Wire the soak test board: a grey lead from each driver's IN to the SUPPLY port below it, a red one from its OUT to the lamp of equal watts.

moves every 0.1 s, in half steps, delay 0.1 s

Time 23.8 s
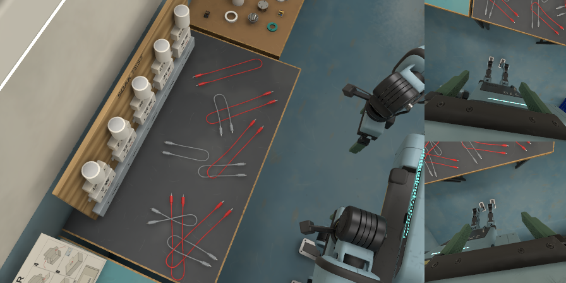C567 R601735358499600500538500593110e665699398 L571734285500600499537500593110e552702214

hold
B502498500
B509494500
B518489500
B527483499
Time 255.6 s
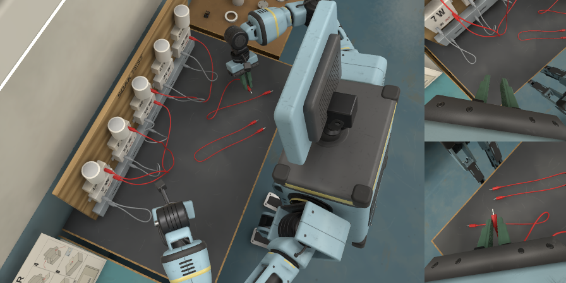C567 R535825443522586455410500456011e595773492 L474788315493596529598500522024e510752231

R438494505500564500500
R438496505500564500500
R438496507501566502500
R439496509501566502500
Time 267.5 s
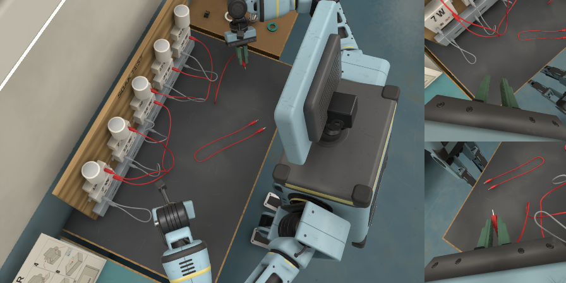C567 R531816466511582444402501481011e601765494 L474788315493596529598500522024e510752231

R452476519500564500500
R450478521500564500500e520486503
R449478524501566502500
R451476523503566501500
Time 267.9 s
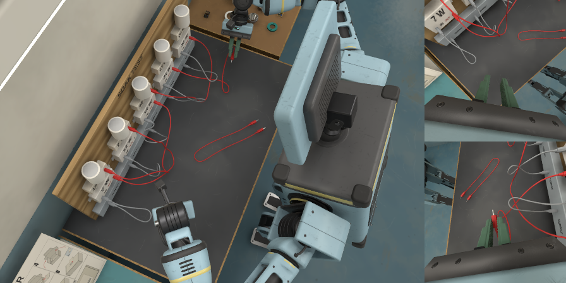C567 R520811470483582445405500530011e605764495 L474788315493596529598500522024e510752231

R452474525502566499500
R453476527500566500500
R453478527501566502500
R453476529501566502500
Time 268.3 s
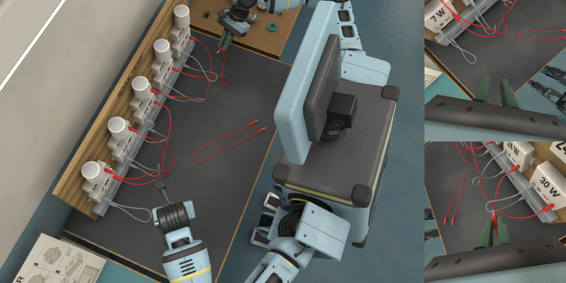C567 R510805476459582460431500572011e609762495 L474788315493596529598500522024e510752231

R455476528500566500500e496484500
R455476528502566499500e485482499
R456474530502566499500e476484499
R458478531500566500500e467486498
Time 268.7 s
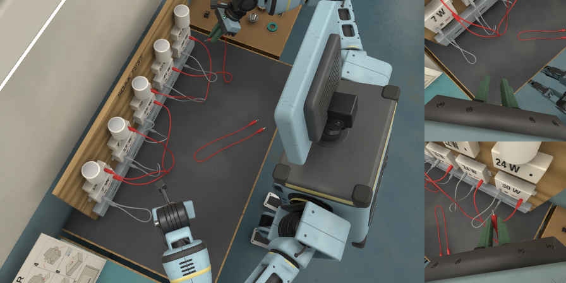C567 R500800483445582485474500597011e608759495 L474788315493596529598500522024e510752231

R458474531501566502500
R458478531502564499500
R460478530502558499500
R470484522501544502500
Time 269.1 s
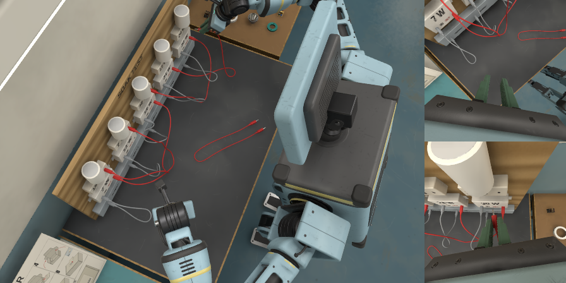C567 R491795489444582512522500598011e599756494 L474788315493596529598500522024e510752231

R482490514501530502500
R492494507
R499498503500504500500
hold
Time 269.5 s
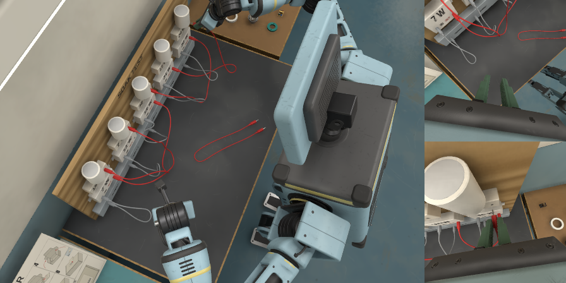C567 R487792492447581523539500592011e592755492 L474788315493596529598500522024e510752231

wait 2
R500500500
R494500502
R487500505499502498500
R483500507
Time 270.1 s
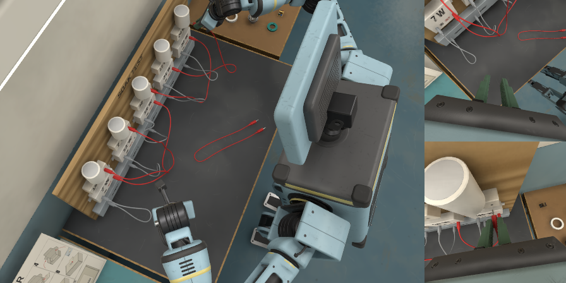C567 R487793492447582523540500592011e592755492 L474788315493596529598500522024e510752231

R482500509
R481500507
R483498507
R487498505
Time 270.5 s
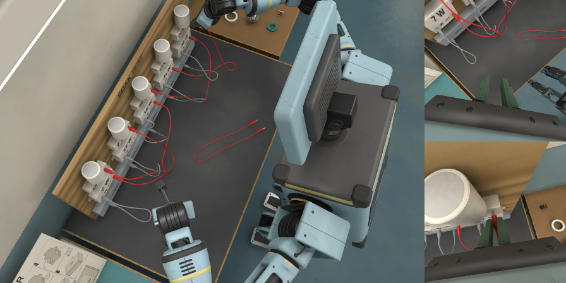C567 R483793494448582523540500591011e588755491 L474788315493596529598500522024e510752231

hold
hold
R485498506501500504500
R478498509502500506500e488496496
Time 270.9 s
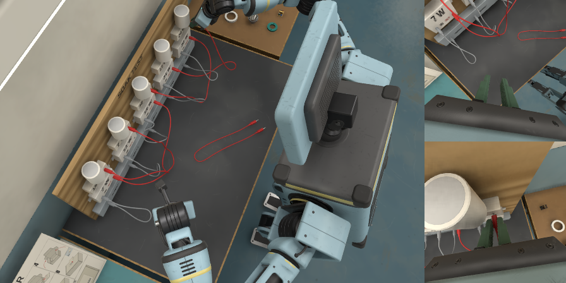C567 R482793494448583523540500591011e587755491 L474788315493596529598500522024e510752231

R478498509e492494497
R485498506
R494498502501500504500
R502498499501500502500
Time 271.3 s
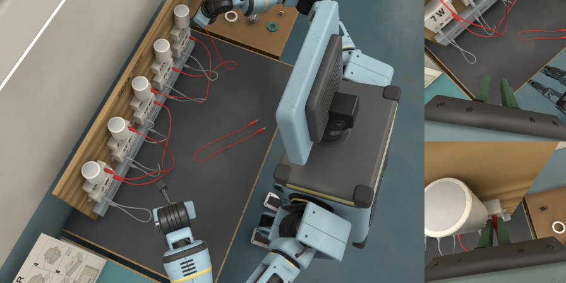C567 R481793495448582523541500591011e585754491 L474788315493596529598500522024e510752231

R504498499
hold
hold
R504498499500500500513
